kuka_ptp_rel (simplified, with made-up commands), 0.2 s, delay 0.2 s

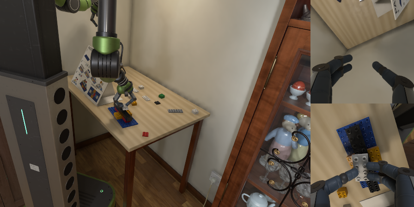R joints -22 -26 99 -42 -69 -88, 294 -211 72, 0 0 -100, -56 83 0, 15, tips 0 -16 129, 12 16 130, -12 16 130. L joints -7 49 56 -38 -103 -63, 782 205 403, 37 1 -93, -35 93 -13, 44, tips 0 31 145, 12 -30 147, -12 -30 147. Torso joints 826. Base. Camera -706 -623 698, 85 20 -48, 28 -95 11

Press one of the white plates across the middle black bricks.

R: PTP_REL {A1 0.01, A2 -0.03, A3 0.03, A4 -0.09, A5 0.27, A6 -0.26}
R: GRIP(0.0)
L: GRIP(44.3)
